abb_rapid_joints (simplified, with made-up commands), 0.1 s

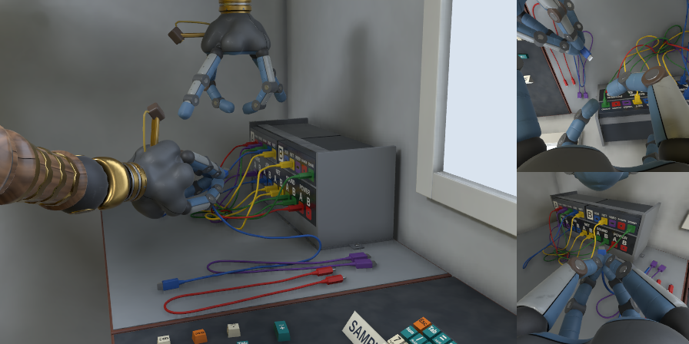R joints 44 76 -126 125 -45 -35 -115, 591 115 976, 54 82 -17, 52 -49 -70, 1, tips 0 -7 181, 9 3 183, 0 13 179, -14 -1 179. L joints -59 108 97 110 -105 -77 -82, 639 190 1082, 0 0 -100, -84 55 0, 24, tips 0 22 163, 146 0 158, 0 -22 163, -145 0 158. Torso joints 336. Base. Camera 727 -830 1209, -5 97 -23, 100 5 -3
T_ROB_R: MoveAbsJ [44.0,75.6,-125.9,125.0,-45.0,-35.0,-115.2], v10, fine, tool0;
T_ROB_R: g_MoveTo 0.7;
T_ROB_R: Set_thumb [0.0,-7.3,180.5];
T_ROB_R: Set_index [9.3,2.6,183.1];
T_ROB_R: Set_middle [0.0,13.0,179.4];
T_ROB_R: Set_ring [-13.7,-1.4,178.8];
T_ROB_L: MoveAbsJ [-58.9,107.8,96.9,110.4,-104.8,-77.2,-82.0], v10, fine, tool0;
T_ROB_L: g_MoveTo 24.3;
T_ROB_L: Set_thumb [0.0,22.0,163.1];
T_ROB_L: Set_index [145.6,0.1,157.8];
T_ROB_L: Set_middle [0.2,-21.8,162.8];
T_ROB_L: Set_ring [-145.4,0.2,157.8];
Set_torso [335.5];
Set_base [0.0,0.0,0.0];

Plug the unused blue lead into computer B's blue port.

T_ROB_R: MoveAbsJ [42.5,75.4,-126.1,125.3,-43.4,-37.6,-116.4], v60, fine, tool0;
T_ROB_R: g_MoveTo 0.0;
T_ROB_R: Set_thumb [0.0,6.6,172.3];
T_ROB_R: Set_index [-13.8,-0.2,171.1];
T_ROB_R: Set_middle [0.0,-3.9,169.8];
T_ROB_R: Set_ring [2.0,0.2,170.1];
T_ROB_L: MoveAbsJ [-58.5,108.1,96.5,110.7,-105.1,-77.4,-82.7], v20, fine, tool0;
T_ROB_L: g_MoveTo 24.2;
T_ROB_L: Set_index [145.7,0.1,157.7];
T_ROB_L: Set_middle [0.3,-21.5,162.6];
T_ROB_L: Set_ring [-145.6,0.2,157.6];
Set_base [-0.1,0.0,0.0];
